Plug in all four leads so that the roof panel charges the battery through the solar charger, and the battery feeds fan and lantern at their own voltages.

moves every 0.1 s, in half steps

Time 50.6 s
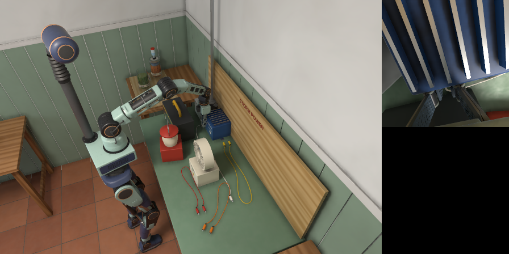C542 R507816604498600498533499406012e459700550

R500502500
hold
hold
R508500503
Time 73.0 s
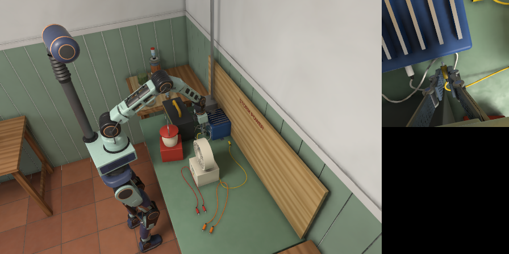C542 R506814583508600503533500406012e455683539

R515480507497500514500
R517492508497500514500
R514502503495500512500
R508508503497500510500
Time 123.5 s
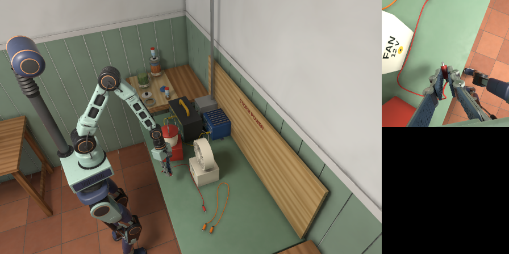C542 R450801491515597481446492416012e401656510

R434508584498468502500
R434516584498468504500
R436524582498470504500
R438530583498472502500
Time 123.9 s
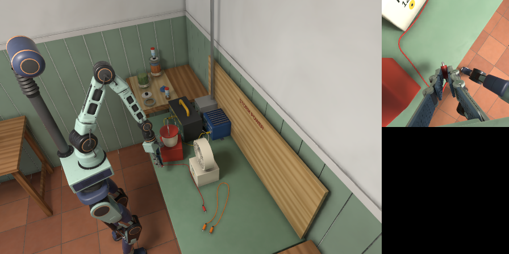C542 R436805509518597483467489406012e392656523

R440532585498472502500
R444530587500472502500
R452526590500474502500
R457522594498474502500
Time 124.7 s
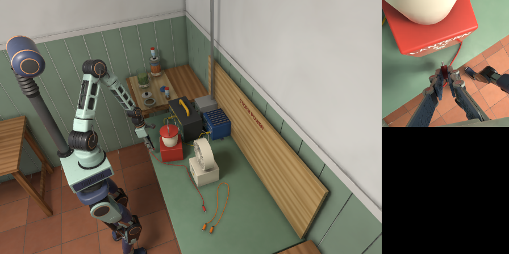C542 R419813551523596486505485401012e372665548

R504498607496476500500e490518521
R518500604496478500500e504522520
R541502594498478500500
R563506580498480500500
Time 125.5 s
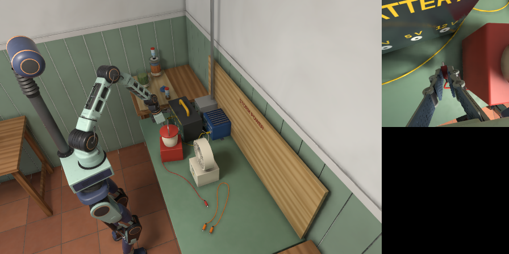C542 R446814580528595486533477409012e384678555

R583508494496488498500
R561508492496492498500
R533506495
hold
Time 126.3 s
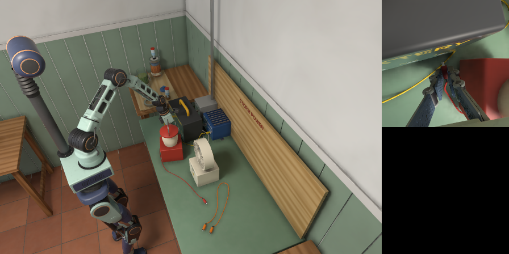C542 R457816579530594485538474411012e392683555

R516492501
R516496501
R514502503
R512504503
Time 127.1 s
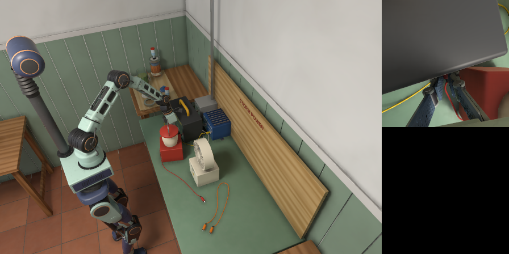C542 R462816580529594484537474411012e396685554

R531498515
R531498515
R523498512
R513498507
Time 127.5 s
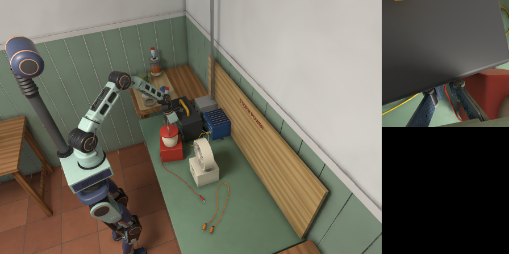C542 R463816581528595483538473411012e398687554

R504500502
R498500500
R496498500
R496498500
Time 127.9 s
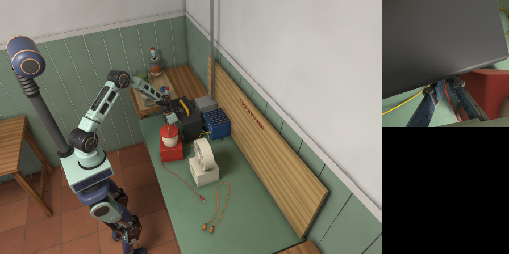C542 R463816581530594485538474411012e396685554

hold
hold
R506498505
R513498507
R515498507
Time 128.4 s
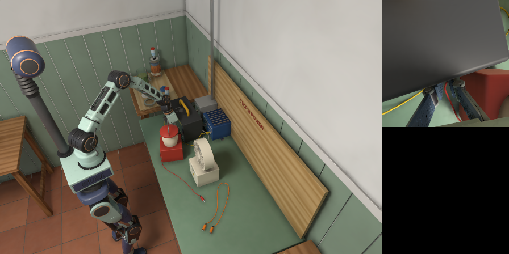C542 R463816581529594484538473411012e397686554

R513500507502500498517
R508500505
R504500502
R496502500
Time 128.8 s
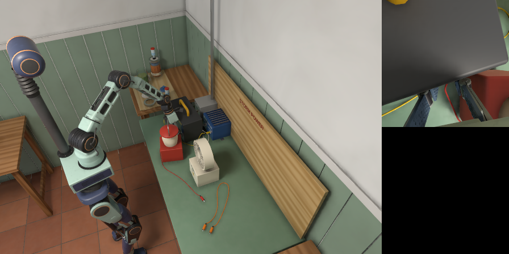C542 R464816581530594485538474411030e397686554

R496496502
R488474501
R478448502
R472424503502500500500
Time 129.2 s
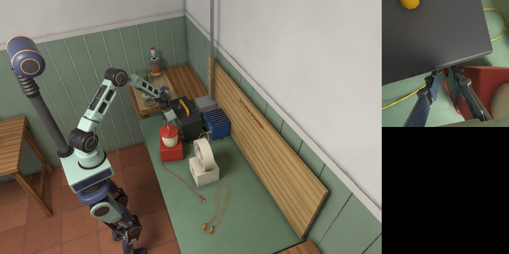C542 R460808581530594486538474411030e394681553

R474408504
R480398500504500502500
R489400493504500504500
R512406483506502505500
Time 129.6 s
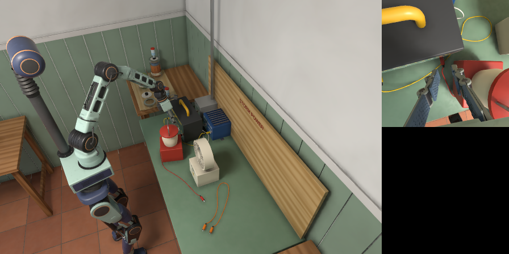C542 R457786581529595489538478410030e387667543

R532420475506504503500
R556442459506508503500
R569460444506512503500
R569480428504518502500
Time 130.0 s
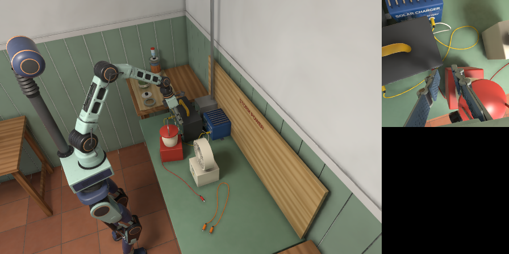C542 R469774571527596491532483407030e391661533

R558492417504524500500
R541500405504528500500
R526504398504532500500
R514508397504534500500
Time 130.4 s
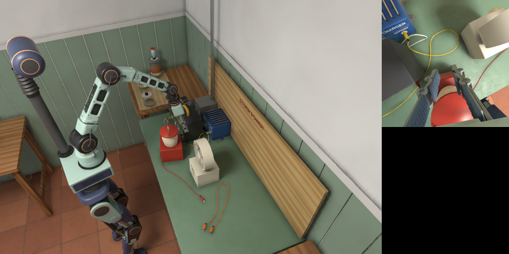C542 R477775550523597489511486402030e395659526

R506510396502534500500
R500512396502534500500
R496516395502534498500
R494520395502536498500
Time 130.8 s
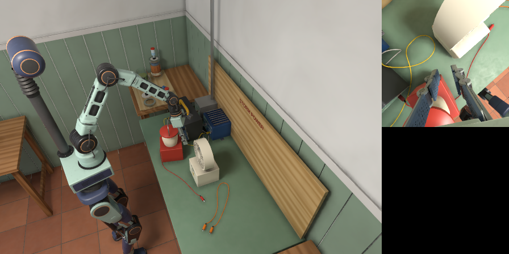C542 R477778527521597485485489402030e396657520

R493522397502536500500
R495526397502536500500
R495530399502536498500
R495534401502534498500
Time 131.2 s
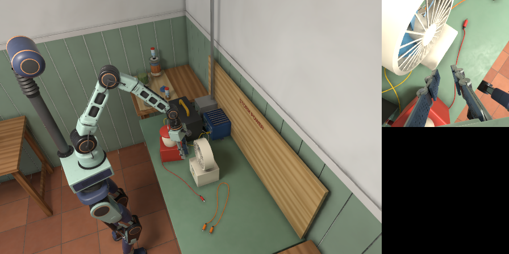C542 R476784505517597483459491409030e399657515

R499538403502534498500
R503542404504536498500
R508546408504536496500
R514548415502534496500
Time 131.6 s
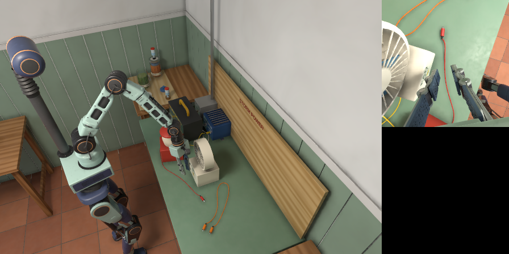C542 R477794484514597482436495423030e408661509

R519550421502534496500
R527552426504534496500
R532548435503532494500
R531540451503526494500
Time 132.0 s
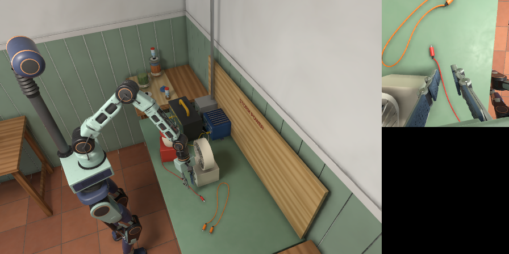C542 R483804469512597481419498441030e419670504

R525530468503520494500
R514516483
hold
hold
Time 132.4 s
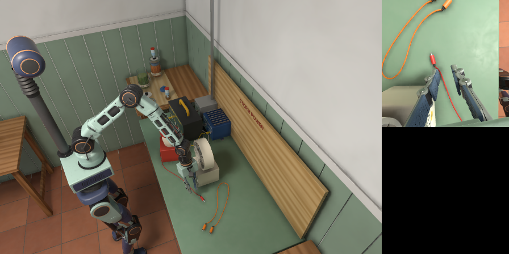C542 R486807466512597481415500447030e424675501

hold
R506498497500500502500
R515498491504500502500
R523510486506500505500
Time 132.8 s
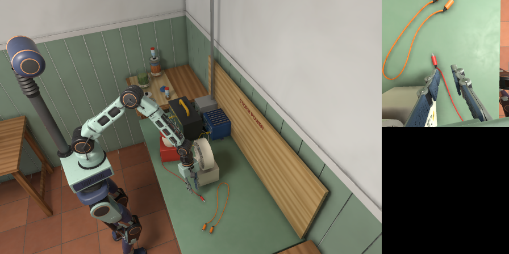C542 R488807465511598483415500447030e424675500

R528522482508500505500
R529526487510502505500
R527520488512504505500
R530512497510508505500
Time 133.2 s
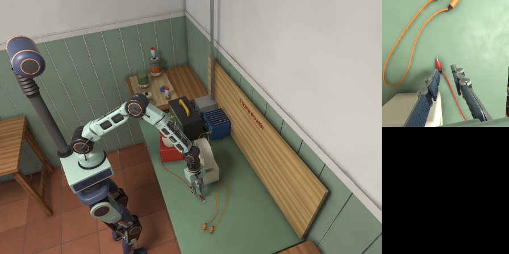C542 R493812462507599489415500448030e430682493

R534508501508512505500
R524504504506508503500
hold
hold
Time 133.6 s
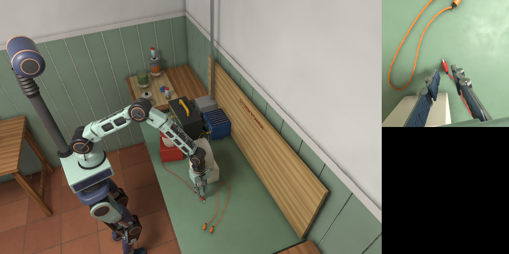C542 R498813462504600492412500453030e433687491

hold
R502518500500496498500
R500538500500490498500
R500552500500492500500
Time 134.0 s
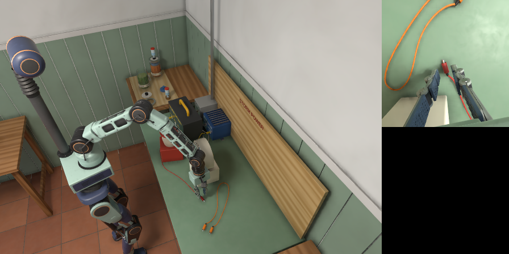C542 R498818462505600493414500449030e434689490

R500554500500496500500
R500544502
R500530502
R500514500
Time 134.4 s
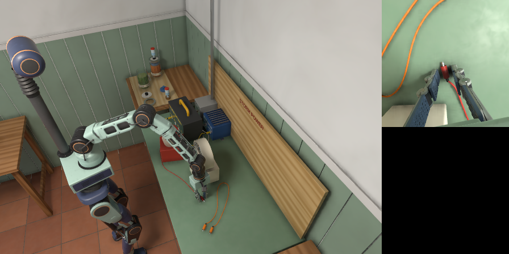C542 R498826463505600493414500448030e437695489

hold
R500506500500498500470
hold
hold
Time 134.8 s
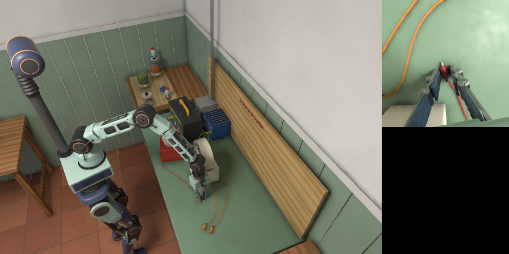C542 R498826462504600493415500448019e437695489

R502506500
hold
hold
hold
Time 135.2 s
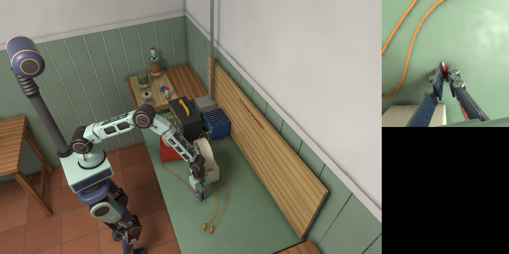C542 R498826462505600493415500448012e437695489

hold
R498478502500496500500
R491454505500488500500
R475446510500474500500
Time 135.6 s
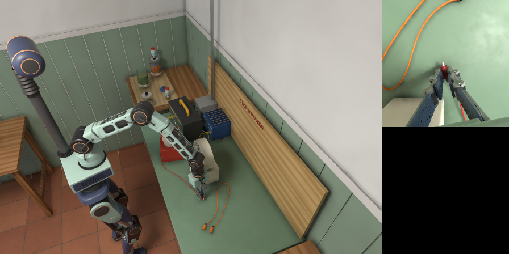C542 R497820463506600493419501442012e435691489

R459456514500460500500
R448468523500446502500
R439476534500436502500
R441486549500432502500
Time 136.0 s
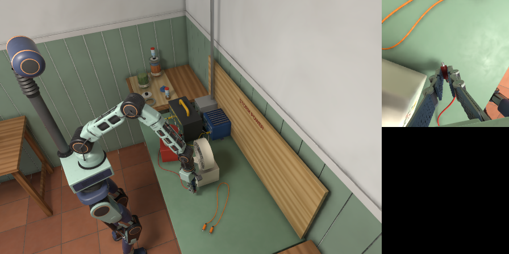C542 R485813469508600495450500413012e427677486

R452494558500434502500
R466504563500434502500
R474508566500434502500
R479508572500434502500
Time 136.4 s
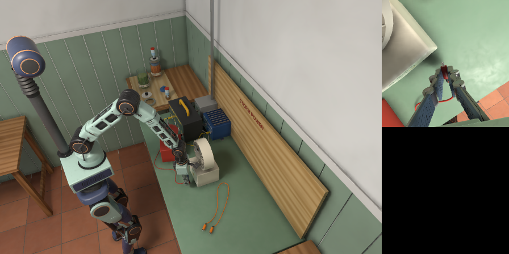C542 R477814483509600499499499400012e423672486

R483504575502438500500
R486504561502450500500
R492504541502464500500
R496504522502480502500
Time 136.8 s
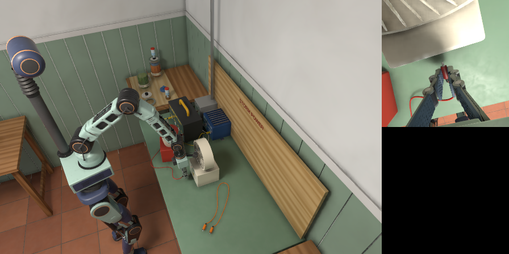C542 R475815495508600503532500405012e422672487

R499502506
R500500502500500500500
R500500500
hold
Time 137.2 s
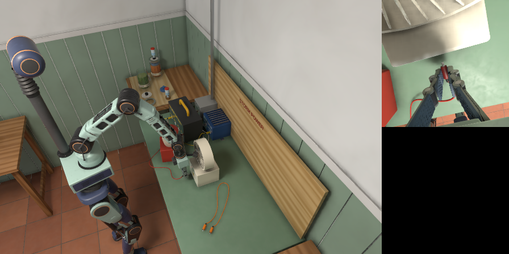C542 R475815495508600503533500406012e423672487

hold
hold
R514498499
R526496498
R522498500
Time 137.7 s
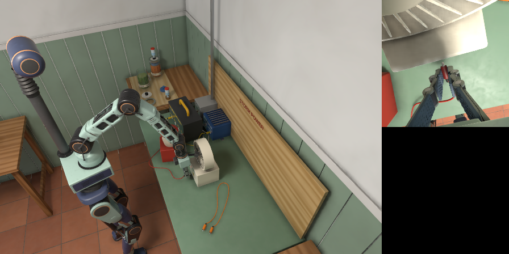C542 R477815495508600503533500406012e424673487

R514502503
R512506505
R514508505
R516504505
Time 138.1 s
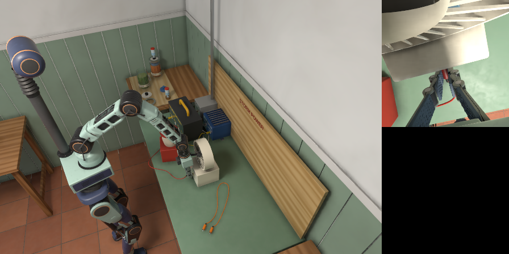C542 R481816496507600502533500406012e425675488

R520500506
R523498508
R527498509
R527498509
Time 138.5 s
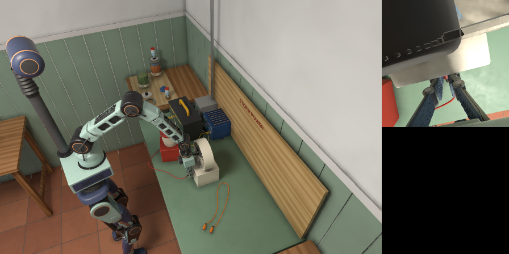C542 R483816497506600502533500406012e426677488

R520498506
R512500503
R504500500
R500500500
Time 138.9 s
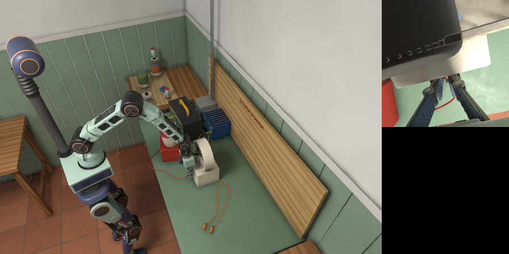C542 R483816497507600502533500406012e426676488

R498500500
R498500500
hold
hold
R506500503
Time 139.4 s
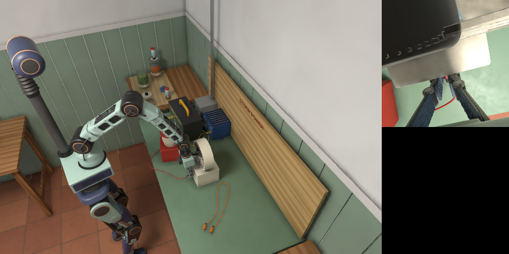C542 R483816497508600502533500406012e426676488

R514500505
R516500505
R516500505500500498517
R510500503
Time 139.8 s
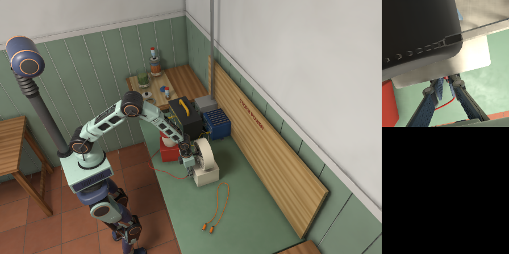C542 R483816497506600502533500406012e426677488

R504500502
R496502500
R496496498
R493476491500506500500
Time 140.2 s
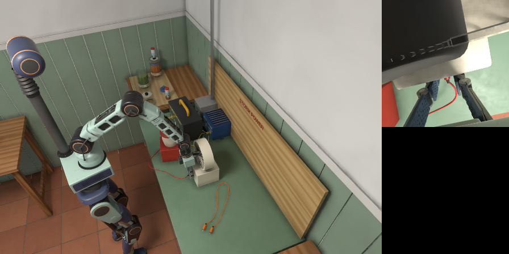C542 R483816497508600502533500406029e426676488

R490456481500514498500
R489460465500528498500
R493476449500542498500
R498494434500556498500
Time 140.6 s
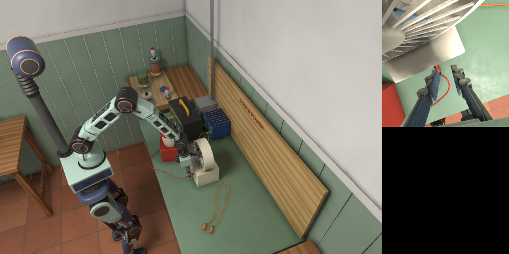C542 R481808490510600501514500401029e421670487

R499502420500566498500
R504506412500568498500
R510506409498568498500
R516504409498570498500
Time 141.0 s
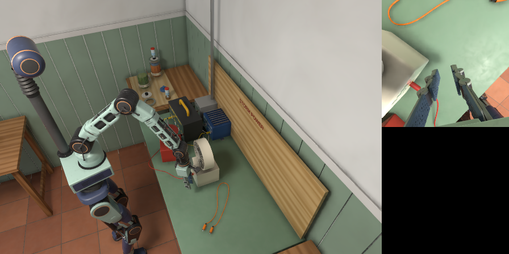C542 R482809471510599496463500407029e422671485

R520504413498568498500
R526506414498570498500
R528508418498568498500
R531508421496568498500
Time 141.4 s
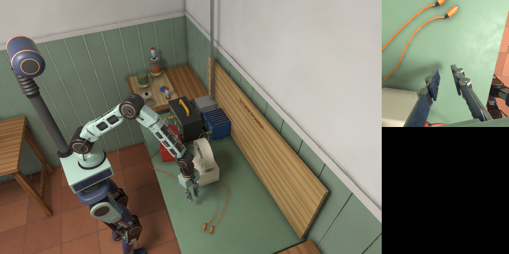C542 R487810452508599491421500438029e427678484

R531506421496570500500
R531506421496568500500
R532506419496568498500
R532506419496568498500
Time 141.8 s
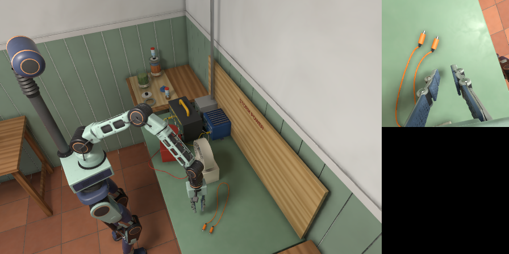C542 R494811435502599486401500486029e434691483

R529506424496564500500
R524506440496552500500
R518504455496538500500
R510502479496520498500
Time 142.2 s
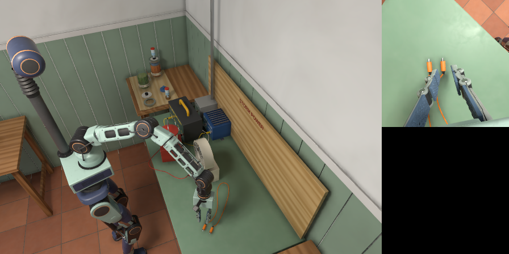C542 R500812421495599484403499526029e439704477

hold
hold
hold
R502514498500508500500
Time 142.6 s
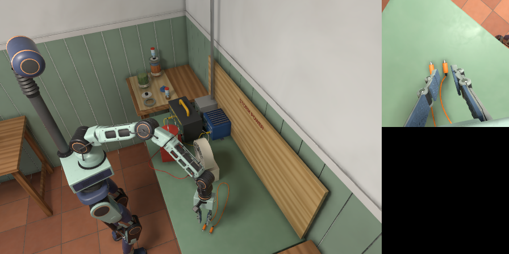C542 R500812421495598483404501529029e439705477

R502528498502518500500
R500546498502518500500
R500556498500514500500
R500552500
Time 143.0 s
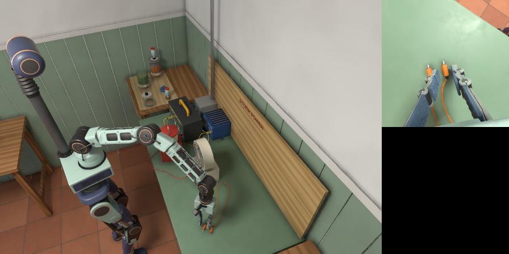C542 R500820420493599484408500539029e441713475

R500538500
R500518500
R500508500
hold
